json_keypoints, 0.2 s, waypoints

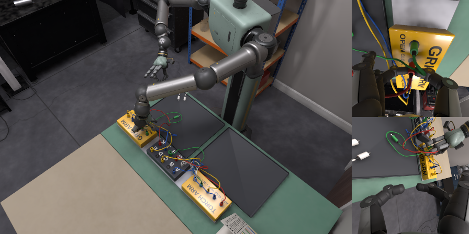R 494 -82 128, 50 64 -59, 69 12 71, 22, tips 0 -21 129, 23 103 129, 0 19 131, -23 102 129. L 707 131 75, 2 -24 -97, 96 26 -5, 8, tips 0 16 129, 23 -79 145, 0 -10 131, -23 -77 145. Base. Camera 914 938 1271, -27 -52 -81, -88 47 -1
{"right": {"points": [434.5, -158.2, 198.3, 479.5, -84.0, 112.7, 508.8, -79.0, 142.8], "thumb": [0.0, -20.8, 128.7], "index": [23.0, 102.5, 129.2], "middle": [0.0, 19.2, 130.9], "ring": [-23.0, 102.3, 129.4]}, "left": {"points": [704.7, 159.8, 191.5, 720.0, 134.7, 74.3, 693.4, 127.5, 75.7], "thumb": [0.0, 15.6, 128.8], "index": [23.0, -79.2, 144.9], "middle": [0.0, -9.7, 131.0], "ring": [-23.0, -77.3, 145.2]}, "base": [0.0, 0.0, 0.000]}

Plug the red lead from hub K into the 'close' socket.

{"right": {"points": [434.2, -157.7, 198.6, 479.2, -83.6, 112.9, 508.5, -78.6, 143.1], "thumb": [0.0, -20.5, 128.7], "index": [23.0, 102.7, 129.5], "middle": [0.0, 19.1, 131.0], "ring": [-23.0, 101.9, 129.8]}, "left": {"points": [703.9, 159.1, 186.6, 715.5, 133.2, 69.6, 696.3, 128.0, 70.5], "thumb": [0.0, -3.1, 116.5], "index": [23.0, -78.9, 145.1], "middle": [0.0, 19.5, 107.6], "ring": [-23.0, -77.4, 145.1]}}
